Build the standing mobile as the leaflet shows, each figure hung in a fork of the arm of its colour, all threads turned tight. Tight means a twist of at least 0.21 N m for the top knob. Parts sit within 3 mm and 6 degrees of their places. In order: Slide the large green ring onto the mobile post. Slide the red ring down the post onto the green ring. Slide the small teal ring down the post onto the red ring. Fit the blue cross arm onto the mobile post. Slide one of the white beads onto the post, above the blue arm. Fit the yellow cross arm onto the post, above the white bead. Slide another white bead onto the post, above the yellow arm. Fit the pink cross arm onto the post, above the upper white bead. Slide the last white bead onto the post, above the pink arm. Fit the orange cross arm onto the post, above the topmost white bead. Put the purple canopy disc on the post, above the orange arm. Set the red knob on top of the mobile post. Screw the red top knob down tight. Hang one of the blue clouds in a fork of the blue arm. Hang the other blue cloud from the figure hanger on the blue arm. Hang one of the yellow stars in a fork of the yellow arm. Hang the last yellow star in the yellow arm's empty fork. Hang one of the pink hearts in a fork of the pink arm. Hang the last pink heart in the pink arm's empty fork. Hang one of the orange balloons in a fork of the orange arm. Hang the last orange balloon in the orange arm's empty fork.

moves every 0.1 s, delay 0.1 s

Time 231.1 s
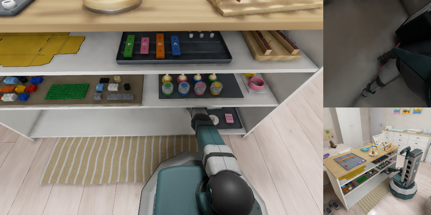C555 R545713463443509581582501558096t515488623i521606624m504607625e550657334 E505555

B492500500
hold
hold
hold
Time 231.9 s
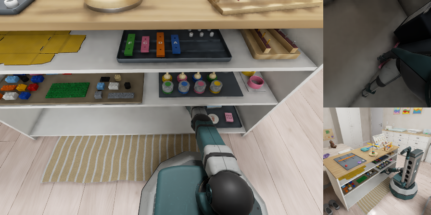C555 R545714463442509581582503558096t515488623i521606624m504607625e550658333 E505555

R500504500497500500500
R500507499497500500500
R500505500497500500500
R500506500497500500500
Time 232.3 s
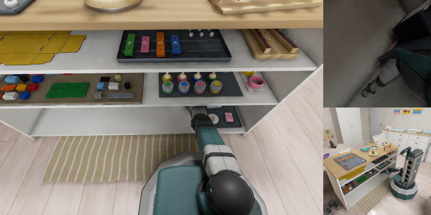C555 R545716462442513581582505557096t515488623i521606624m504607625e550657334 E505555

R500504500497500500500
R500504500
R500502500498500500500
R500503500
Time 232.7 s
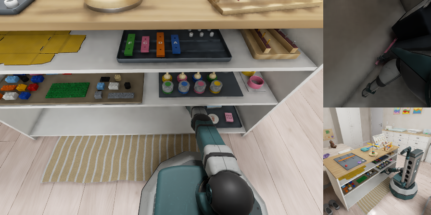C555 R545718462442515580582507557096t515488623i521606624m504607625e549657333 E505555

R500499502499500500500
R500501502
R500499503499500500500
R500500502499500500500
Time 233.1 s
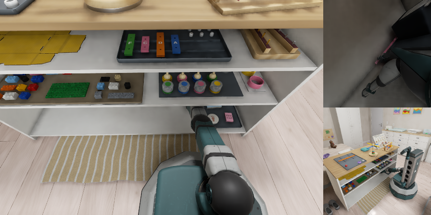C555 R545718463442517580582508557096t515488623i521606624m504607625e549658333 E505555

R500500501499500500500
hold
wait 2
R500499501
R500498501
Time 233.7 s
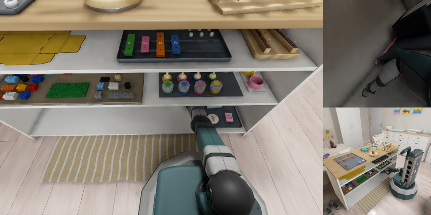C555 R545718463442517580582509557096t515488623i521606624m504607625e549659332 E505555

R501498502
R501497502
R500499501
hold
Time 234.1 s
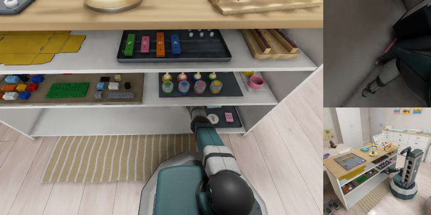C555 R545718464442518580582509557096t515488623i521606624m504607625e549660332 E505555

R500499500
R500499500
hold
hold
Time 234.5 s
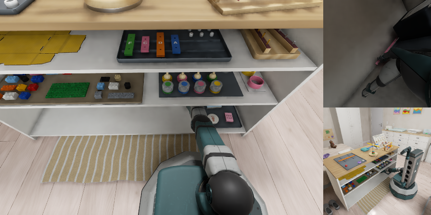C555 R545717464442517580582509557096t515488623i521606624m504607625e550659333 E505555

hold
hold
B502500500
B503500500
hold
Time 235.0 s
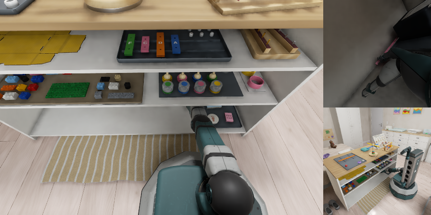C555 R545717464442517580582509557096t515488623i521606624m504607625e550659333 E505555

hold
hold
R498500500
R496500500
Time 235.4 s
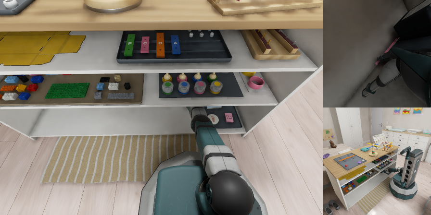C555 R545717464442517580582509557096t515488623i521606624m504607625e549659333 E505555

R494500500500499500500
R493500500
R493500500500499500500
R493500500500499500500
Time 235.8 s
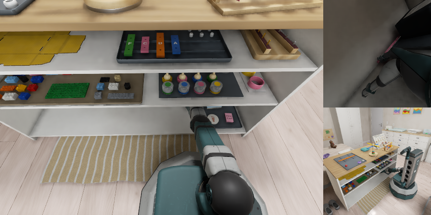C555 R543717464441518579581509558096t515488623i521606624m504607625e549659332 E505555

R493499500
R493499500500499500500
R493499500
R493500500500499500500
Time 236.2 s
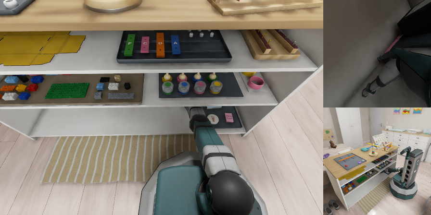C555 R540717464440518578580509559096t515488623i521606624m504607625e548659333 E505555

R493500500500499500500
R492500500
R493500500500499500500m500499500
R495500500
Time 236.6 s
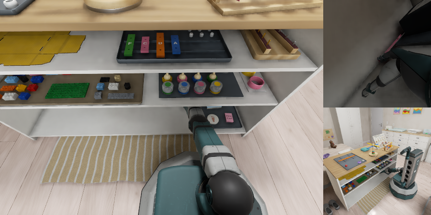C555 R537717464439518577579509560096t515488623i521606624m504607625e547659333 E505555

hold
hold
hold
R498500500
R495500500500499500500
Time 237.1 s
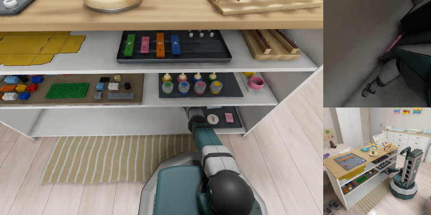C555 R536717464439518577579509560096t515488623i521606624m504606625e546660332 E505555

R493500499
R492499500500499500500
R490499500500499500500
R488501499500498500500
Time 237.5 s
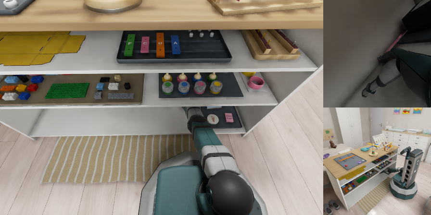C555 R533717464438518576578509562096t515488623i521606624m504606625e545659332 E505555

R486499499500498500500
R486500499500498500500
R486499499500498500500
R486501499499498500500
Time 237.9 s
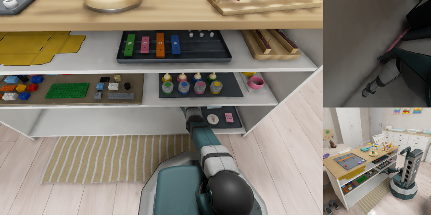C555 R528717464436518575577509564096t515488623i521606624m504606625e543659332 E505555

R485498500499498500500
R485500499499498500500
R486499499500498499500
R486500499499498499500
